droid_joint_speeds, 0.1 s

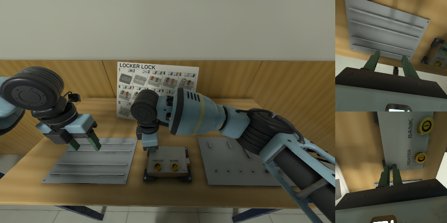R joints 110 3 -81 90 81 -99 169, 454 58 49, 0 0 -100, -99 -12 0, 10. L joints 127 60 -85 125 100 -97 66, 411 261 126, 0 0 -100, 0 -100 0, 60. Torso joints 380. Base. Head 0 40. Camera 208 0 442, 77 0 -64, 0 -100 0

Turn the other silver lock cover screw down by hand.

[0.00, 0.00, 0.00, 0.01, 0.00, 0.00, 0.01, 0.78, 0.00, 0.00, 0.00, 0.01, 0.00, 0.00, 0.00, 0.46, 0.000, 0.000, 0.000, 0.00, 0.00, 0.00]
